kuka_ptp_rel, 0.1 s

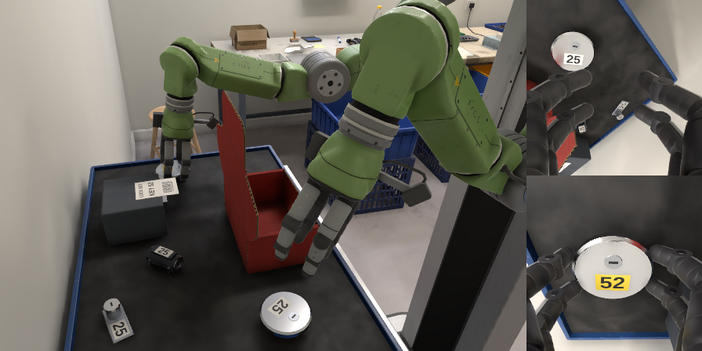R joints 5 16 47 42 142 117 46, 642 -243 32, 18 0 -98, -1 100 0, 67, tips 18 -43 146, 18 40 147, -18 40 147, -18 -42 147. L joints 6 -22 80 78 58 -148 -82, 516 251 187, 39 7 -92, 64 70 32, 41, tips 18 29 147, 18 -29 147, -18 -29 146, -18 29 146. Torso joints 812. Base. Camera 671 582 518, -24 -81 -53, -96 28 2

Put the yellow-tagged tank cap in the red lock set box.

R: PTP_REL {A1 -0.02, A2 -0.04, A3 0.05, A4 0.03, A5 -0.03, A6 0.04, A7 0.00}
R: GRIP(51.9)
R: SET_thumb({thumb_x 0.0, thumb_y -4.3, thumb_z 0.1})
R: SET_index({index_x 0.0, index_y -7.9, index_z -0.9})
R: SET_middle({middle_x 0.0, middle_y -6.7, middle_z -0.7})
R: SET_ring({ring_x 0.0, ring_y 6.2, ring_z -0.9})
L: GRIP(41.1)
